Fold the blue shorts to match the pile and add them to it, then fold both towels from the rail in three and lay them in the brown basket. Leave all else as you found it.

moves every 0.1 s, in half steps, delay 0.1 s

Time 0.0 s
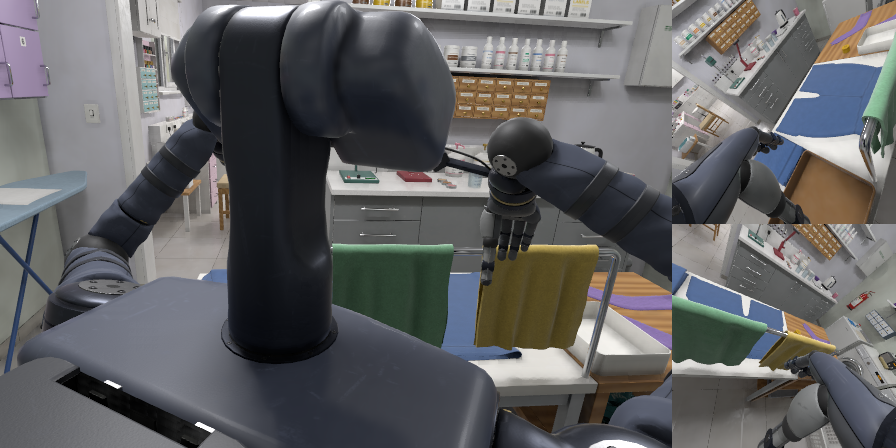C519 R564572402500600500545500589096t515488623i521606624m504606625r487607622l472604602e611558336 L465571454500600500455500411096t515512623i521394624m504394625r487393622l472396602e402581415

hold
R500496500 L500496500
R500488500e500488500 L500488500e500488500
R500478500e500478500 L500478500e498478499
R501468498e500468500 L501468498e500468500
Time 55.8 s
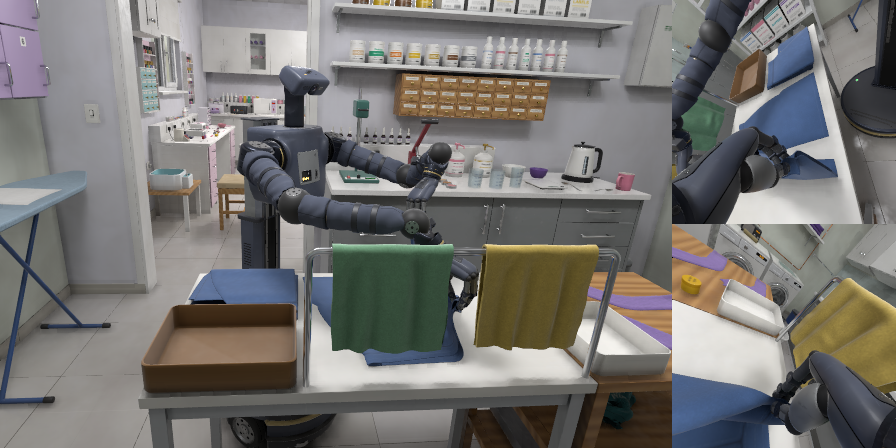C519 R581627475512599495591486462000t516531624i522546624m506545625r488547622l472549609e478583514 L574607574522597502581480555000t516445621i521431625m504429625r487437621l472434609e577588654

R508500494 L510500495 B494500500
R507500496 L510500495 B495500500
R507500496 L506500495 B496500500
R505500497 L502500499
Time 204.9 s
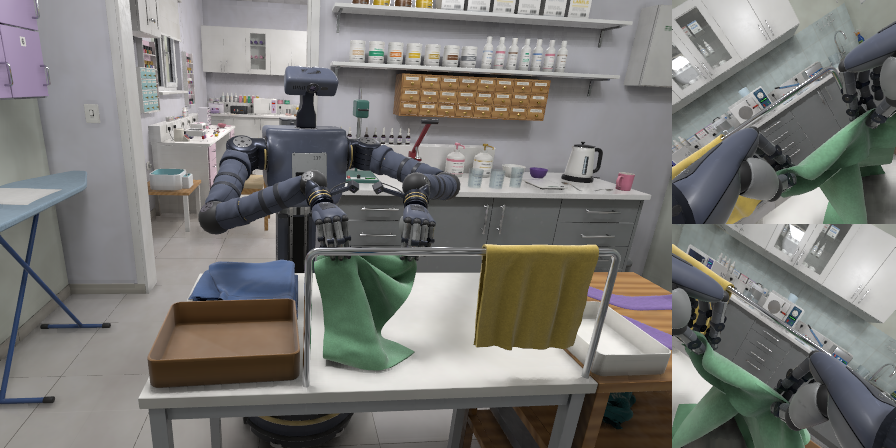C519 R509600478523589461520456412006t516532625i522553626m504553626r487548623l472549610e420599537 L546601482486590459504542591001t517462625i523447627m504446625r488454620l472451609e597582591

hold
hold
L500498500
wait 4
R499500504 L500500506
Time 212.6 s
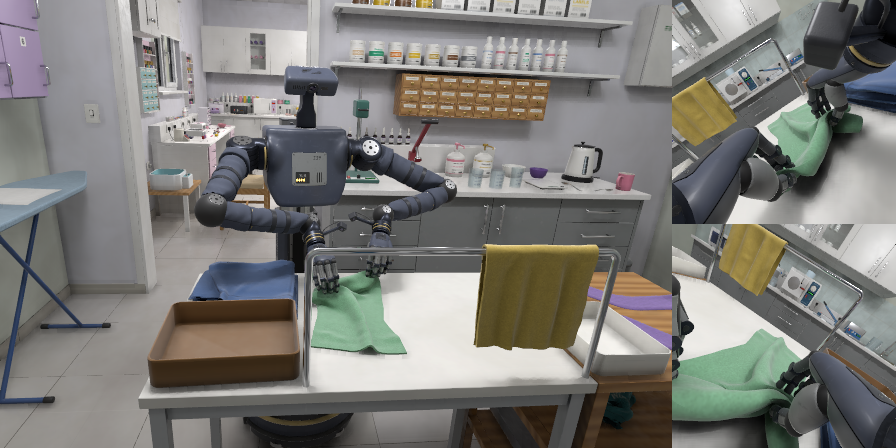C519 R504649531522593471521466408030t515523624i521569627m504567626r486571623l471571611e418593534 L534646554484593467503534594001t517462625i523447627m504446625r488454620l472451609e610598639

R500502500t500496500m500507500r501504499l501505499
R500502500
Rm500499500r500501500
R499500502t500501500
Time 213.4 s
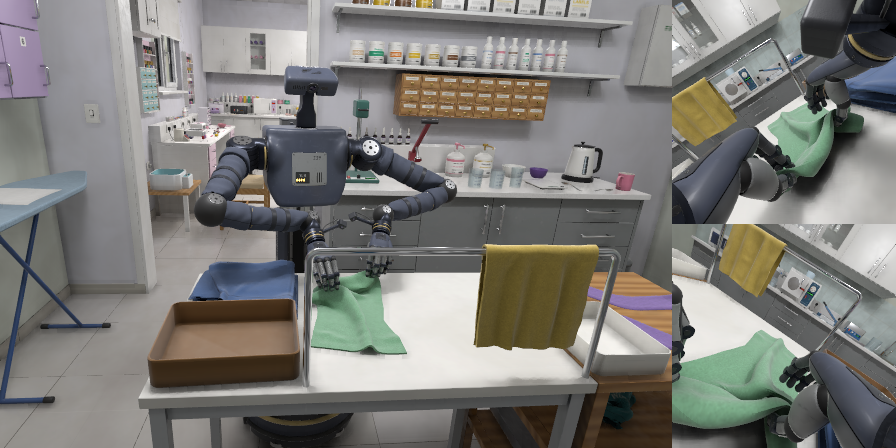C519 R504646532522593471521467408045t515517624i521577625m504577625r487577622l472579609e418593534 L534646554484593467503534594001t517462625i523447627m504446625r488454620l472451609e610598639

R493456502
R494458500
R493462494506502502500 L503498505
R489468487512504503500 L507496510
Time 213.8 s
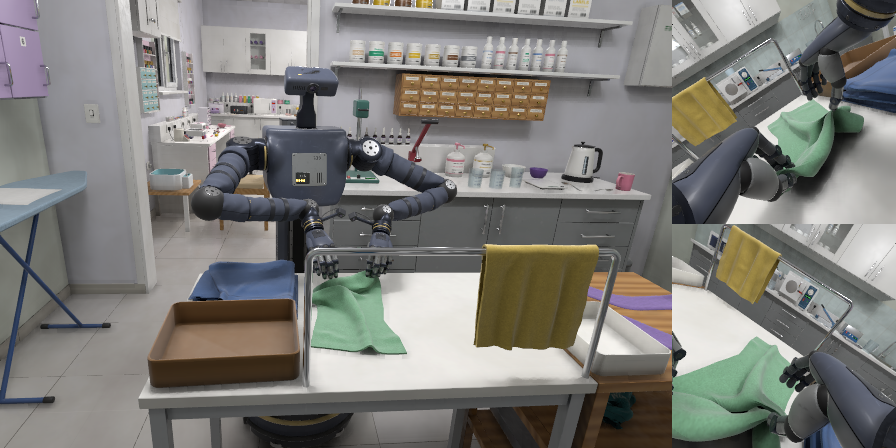C519 R503637533522593472521467408045t515517624i521576625m504577625r487577622l472579609e416588533 L535646554484593467503534594001t517462625i523447627m504446625r488454620l472451609e610598639

R484470477513504504500 L512494516
R482472470515504504500e470462496 L515494521502500501500
R478474460515504504500e467462499 L516496523
R477476456513504504500 L516496523
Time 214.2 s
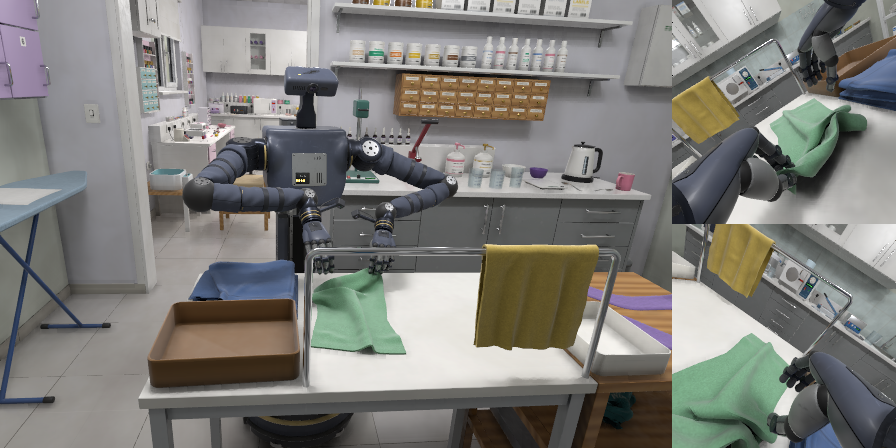C519 R499630527518597481519478404045t515517624i521576625m504577625r487577622l472579609e411582532 L537645558484593467503534594001t517462625i523447627m504447625r488454620l472451609e611594642

R480484461512504503500 L517496521502500499500
R484488468508502502500 L517498521
R491494481504502501500 L517500521502500501500
L516502523
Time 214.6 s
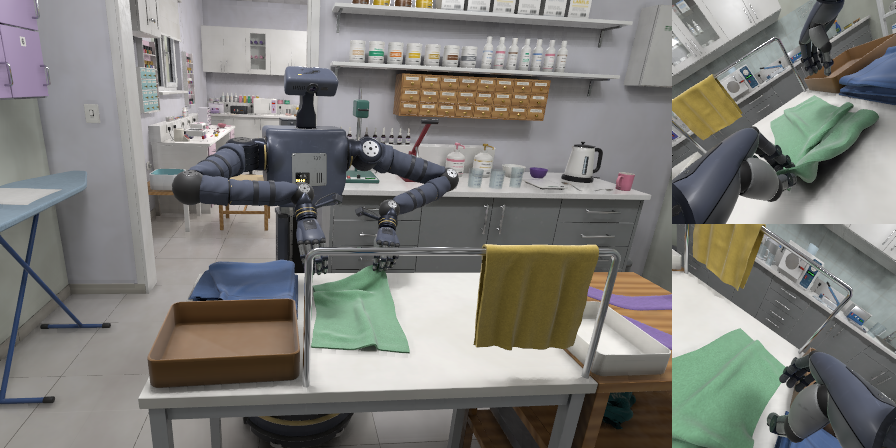C519 R495627519516598488517486402045t515517624i521576625m504577625r487577622l472579609e404577533 L541644563484594468503533594001t517462625i523447627m504447625r488454620l472451609e613588648

L517504521502500501500
L517506521
L517508520504500501500
L517512520
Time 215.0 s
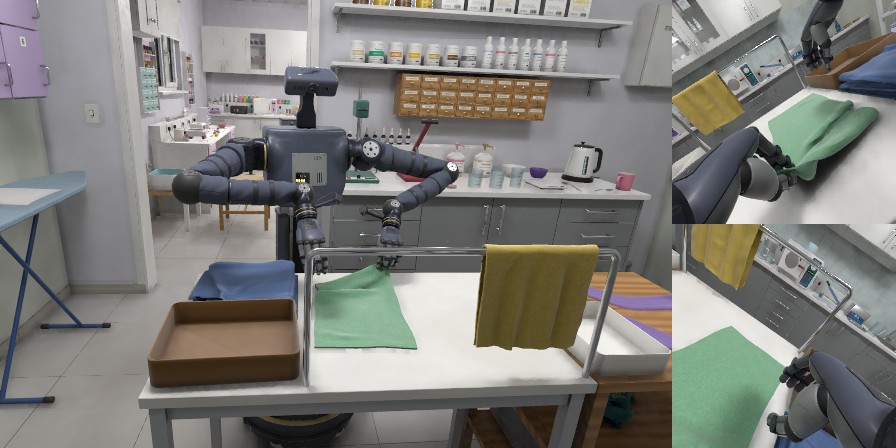C519 R495627519515598488516486402045t515517624i521576625m504577625r487577622l472579609e404577533 L545645567484594469503531595001t517463625i523447627m504447625r488454620l472451609e614583653

L517516520502498499500
L515516519502500499500
L513512514502500501500
L507508510502500501500
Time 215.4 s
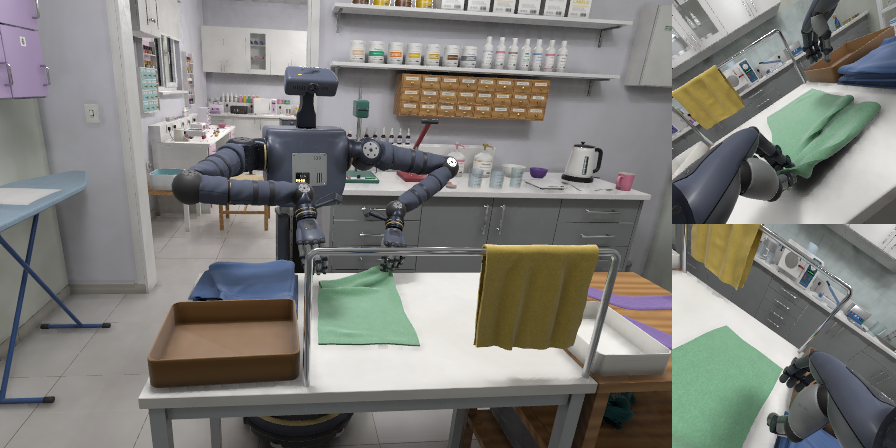C519 R495627519515598488516486402045t515517624i521576625m504577625r487577622l472579609e404577533 L548649571484594471503530595001t517463625i523447627m504447625r488454620l472451609e614578656

L505504506
hold
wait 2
L500502500t502471487i497517493m500506497r500498500l500497501
L499504498t500490495i498501498m500494499r500492501l498488502
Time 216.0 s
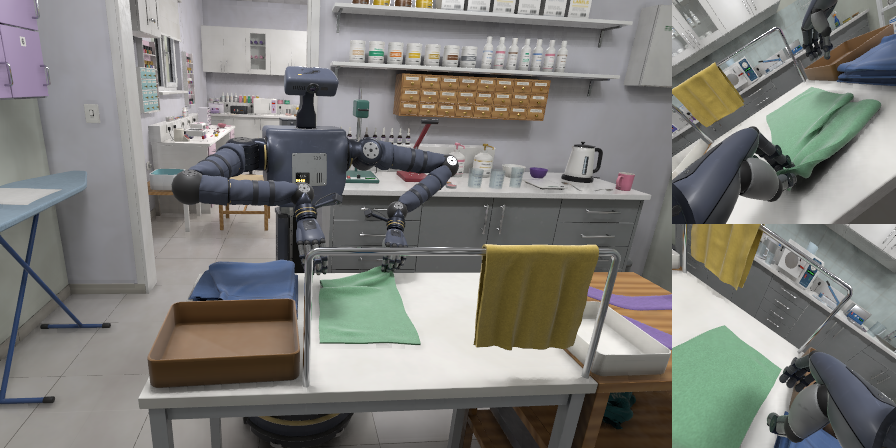C519 R495627519515598488516486402045t515517624i521576625m504577625r487577622l472579609e404577533 L549649572484595472503529596001t517463625i523447627m504447625r488454620l472451609e614577657

Lt498512499i498483500m500486500r498476502l499477502
L501502498t497521500i497478499m500482500r499476502l500475500
L500504500t498525500i498480499m500485500r501482500
L500504500t499514500i499488499m500488500r501490499l502493499
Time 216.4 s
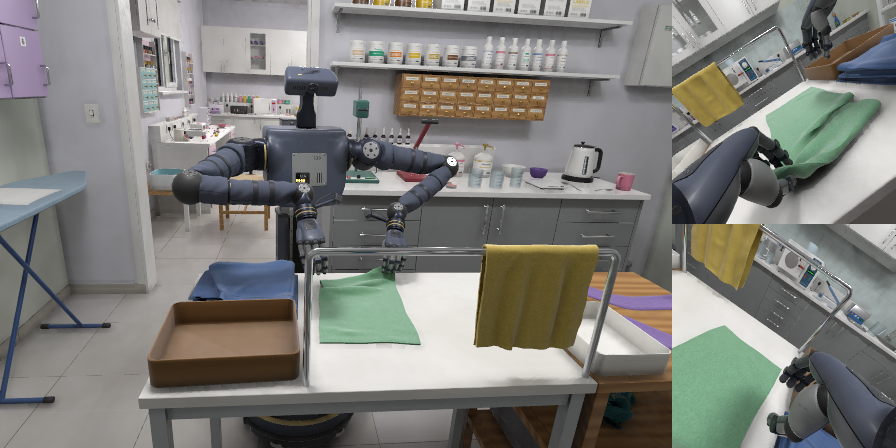C519 R495627519515598488516486402045t515517624i521576625m504577625r487577622l472579609e404577533 L549650572484595472503529596021t515470624i521434626m504434625r486435622l471431611e614578656

L500504500t500504500i500496500m500494500r501493499l501496499
L501504498r500495500l501497499
hold
L500502500
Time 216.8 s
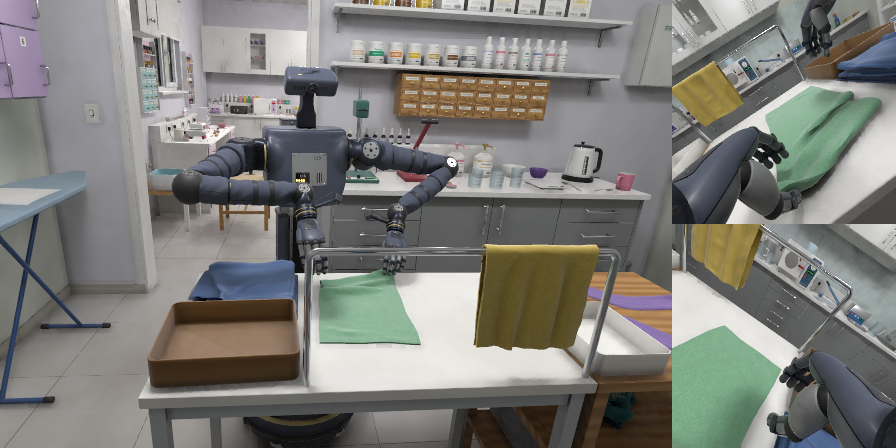C519 R495627519515598488516486402045t515517624i521576625m504577625r487577622l472579609e404577533 L549651572484595472503529596046t515484624i521423626m504423625r488424621l472422609e614578656

L500504500
L498504499
hold
hold
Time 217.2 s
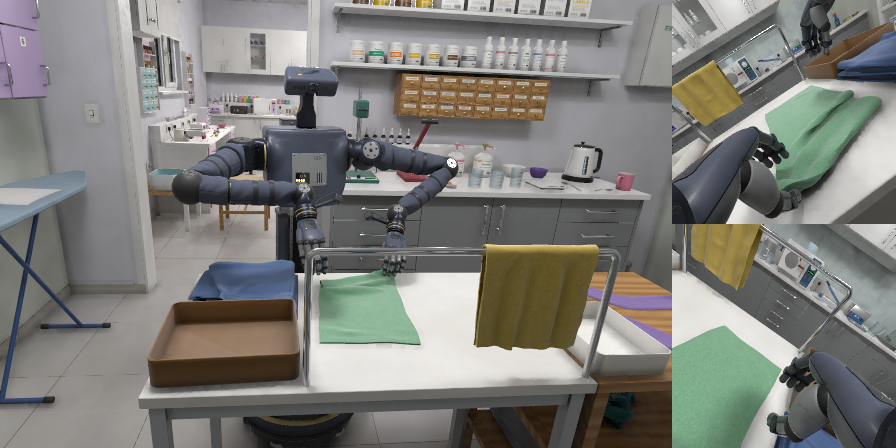C519 R495627519515598488516486402045t515517624i521576625m504577625r487577622l472579609e404577533 L549652572484595472503529596045t515484625i521423626m504423625r488423621l473421609e614579656

L500500500
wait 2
R500490500e500488500 L500490500e501488498
R500474500e500470500 L500474500e501472498
R500458500e500458500 L500458500e500458500
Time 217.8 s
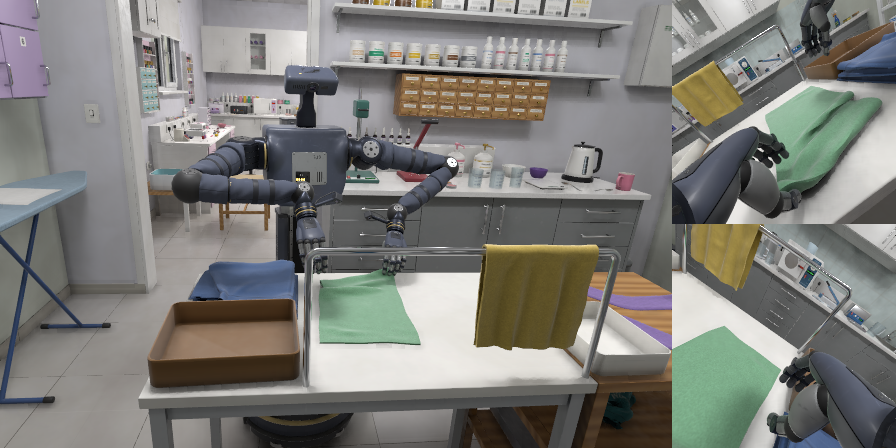C519 R495625519515598488516486402045t515517624i521576625m504577625r487577622l472579609e404576533 L549650572484595472503529596045t515484625i521423626m504423625r488423621l473421609e614578656

R498450501e500454500 L500452500e500454500
R498450501e500454500 L500450500e499454502
R500456500e500456500 L500456500e500456500
R501470498e500464500 L499470502e501466498
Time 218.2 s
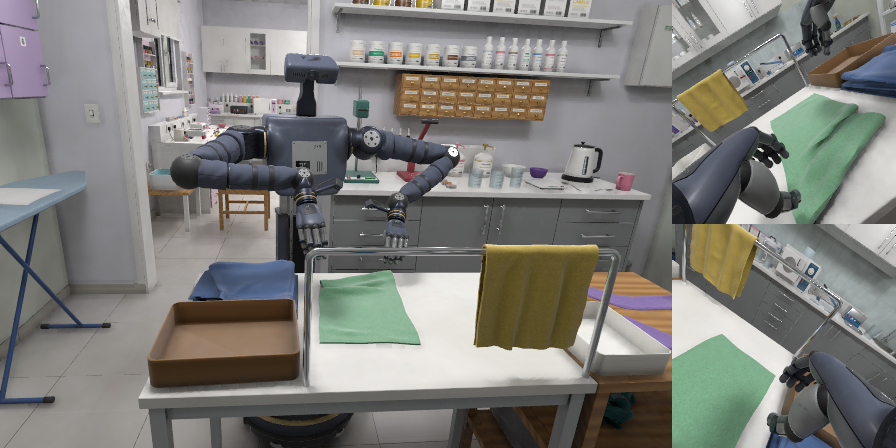C519 R495615519515598488516486402045t515517624i521576625m504577625r487577622l472579609e404566533 L549640572484595472503529596045t515484625i521423626m504423625r488423621l473421609e614569656

R500488500e500482500 L500486500e501484498
Re502496501
hold
hold
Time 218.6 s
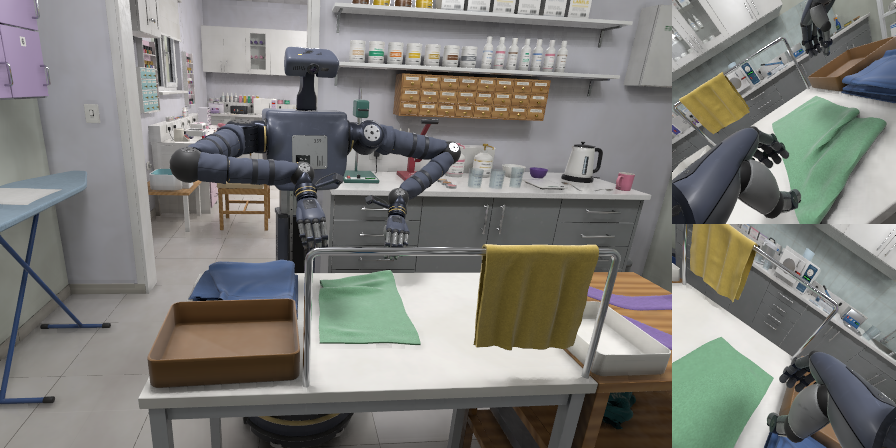C519 R495612519515598488516486402045t515517624i521576625m504577625r487577622l472579609e404562533 L549637572484595472503529596045t515484625i521423626m504423625r488423621l473421609e614564656

hold
B499500500
B492500500
B479500500
B464500500
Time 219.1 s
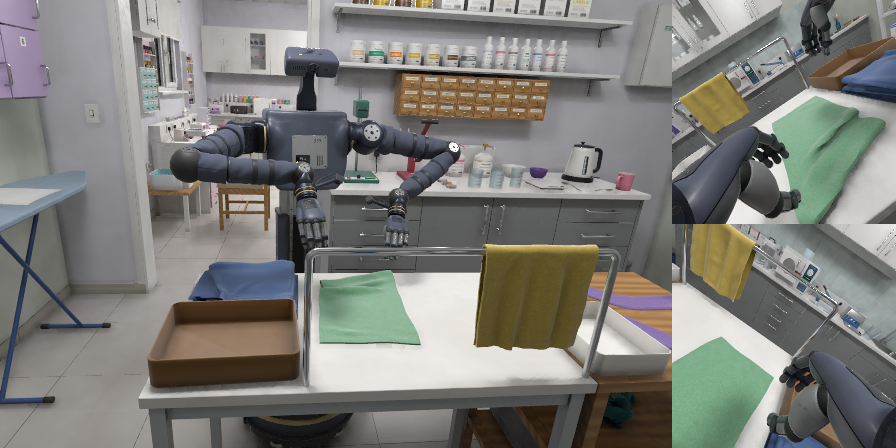C519 R495612520515598488516486402045t515517624i521576625m504577625r487577622l472579609e404562534 L549637572484595472503529596045t515484625i521423626m504423625r488423621l473421609e613564657

B453500500
B445500500
B442500500
B444500500
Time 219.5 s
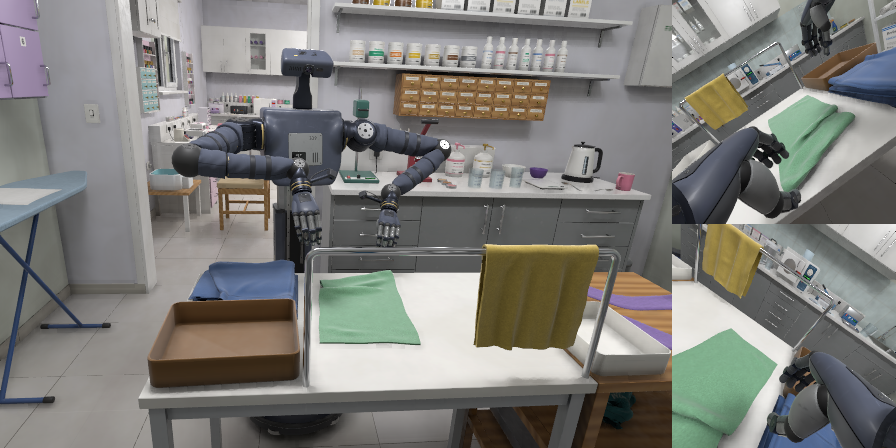C519 R489612539515598488516486402045t515517624i521576625m504577625r487577622l472579609e399561552 L544637592484595472503529596045t515484625i521423626m504423625r488423621l473421609e608564675

B451500501
B460500501
B473500500
R502502494 B488500500
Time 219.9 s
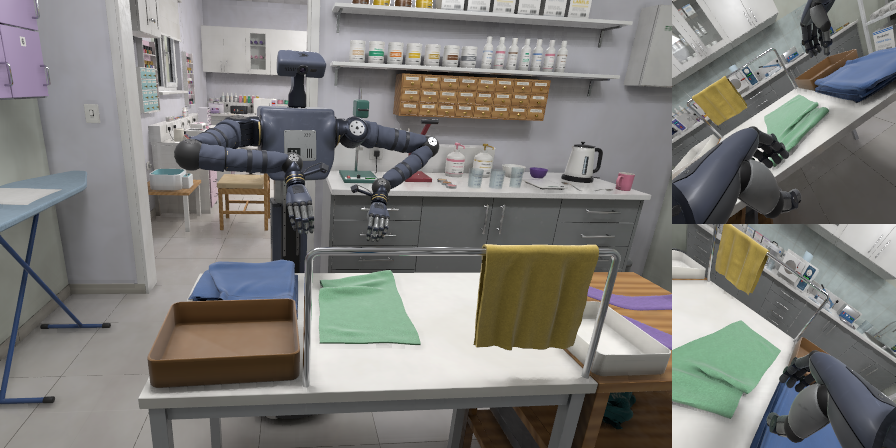C519 R484612561515598488516485402045t515517624i521576625m504577625r487577622l472579609e393562573 L538637613484594471503529596045t515484625i521423626m504423625r488423621l473421609e603564697

hold
hold
hold
hold
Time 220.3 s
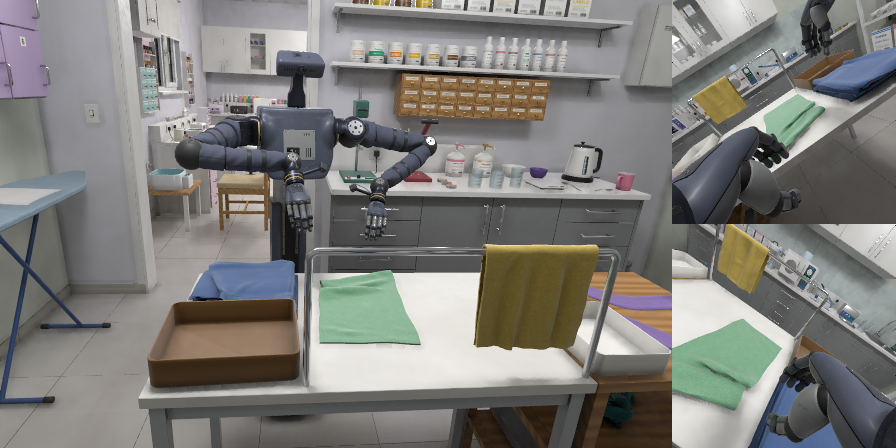C519 R483612563515598488517486402045t515517624i521576625m504577625r487577622l472579609e392561576 L538637615484595472503529596045t515484625i521423626m504423625r488423621l473421609e602564700

hold
hold
hold
R504502495 L503500484
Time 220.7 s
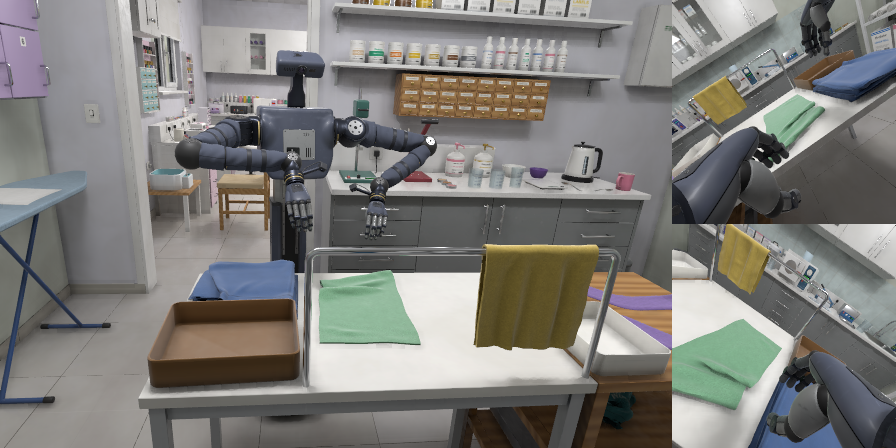C519 R483612563515598488517486402045t515517624i521576625m504577625r487577622l472579609e392561576 L537637616484595472503529596045t515484625i521423626m504423625r488423621l473421609e602564700

R508500494 L505498468502500501500
R513500489 L506496450
R517502484502502501500 L509496434504500499500
R521504477 L513496418
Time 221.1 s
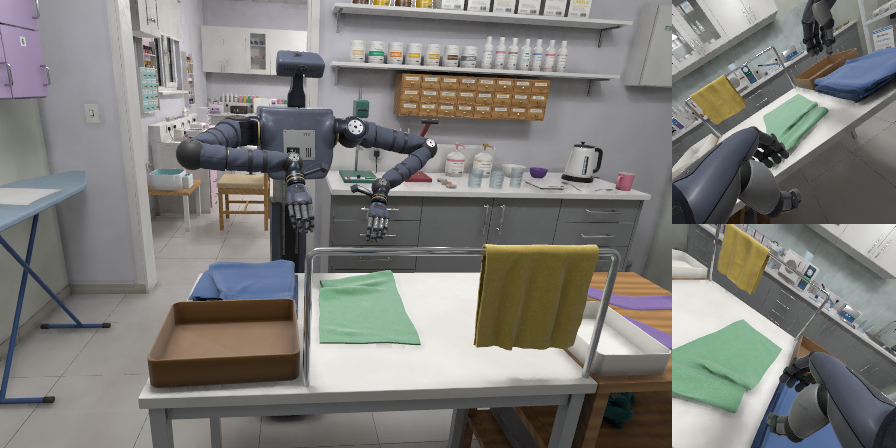C519 R485612562515598488517486402045t515517624i521576625m504577625r487577622l472579609e394562576 L538637609484595473503528596045t515484625i521423626m504423625r488423621l473421609e602567696

R522506473 L513494410504500499500
R522508473502500499500 L514494408506500500500
R522510473502502499500 L513494410506500500500
R520512473502502501500 L512496414504500499500e491510429
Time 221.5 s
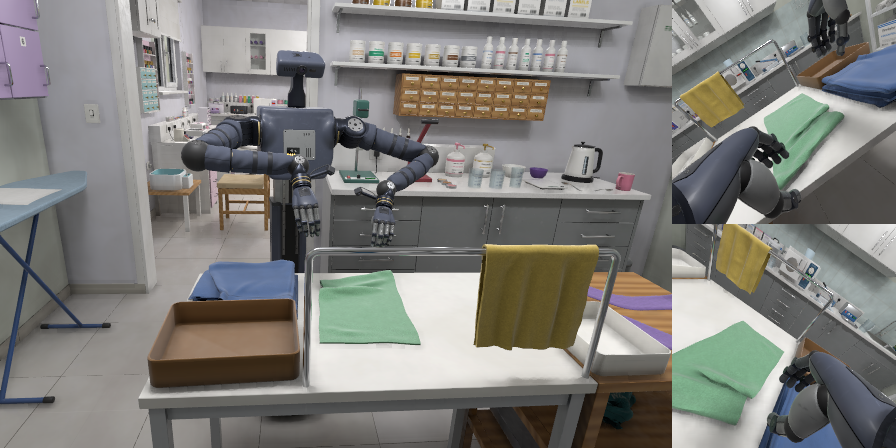C519 R490613556515598490516487402045t515517624i521576625m504577625r487577622l472579609e398562575 L541636590484596477503524597045t515484625i521423626m504423625r488423621l473421609e601574684

R520514473 L512498416504500499500
R519516470500502500500e520500497 L513496418504500499500
R519518470502502499500 L512496422505498497500
R517518470 L510496424505498497500
